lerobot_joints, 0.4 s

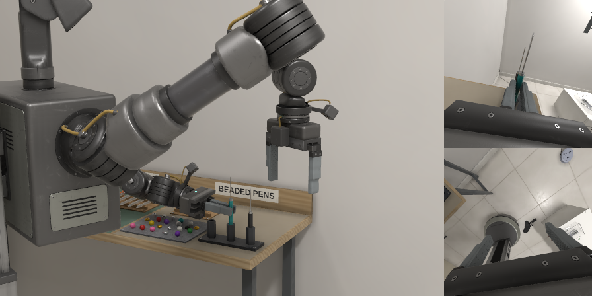R joints 143 46 -128 122 -75 31 158, 425 -347 279, 0 0 -100, 0 -100 0, 110. L joints 63 42 -102 102 16 4 -117, 565 53 91, 43 -90 -12, -90 -43 -1, 11. Torso joints 669. Camera -478 -1349 640, 58 79 -21, 81 -59 -1
{"right_j1.pos": 143.2, "right_j2.pos": 46.3, "right_j3.pos": -127.8, "right_j4.pos": 121.8, "right_j5.pos": -75.5, "right_j6.pos": 31.2, "right_j7.pos": 157.6, "right_grip.pos": 100, "left_j1.pos": 63.1, "left_j2.pos": 41.6, "left_j3.pos": -101.7, "left_j4.pos": 101.9, "left_j5.pos": 16.4, "left_j6.pos": 4.2, "left_j7.pos": -116.5, "left_grip.pos": 10, "t1.pos": 669.1}

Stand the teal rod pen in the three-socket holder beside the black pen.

{"right_j1.pos": 143.2, "right_j2.pos": 46.2, "right_j3.pos": -127.8, "right_j4.pos": 121.7, "right_j5.pos": -75.5, "right_j6.pos": 31.3, "right_j7.pos": 157.5, "right_grip.pos": 100, "left_j1.pos": 64.3, "left_j2.pos": 41.2, "left_j3.pos": -102.9, "left_j4.pos": 101.6, "left_j5.pos": 12.4, "left_j6.pos": 1.5, "left_j7.pos": -115.8, "left_grip.pos": 7, "t1.pos": 668.5}
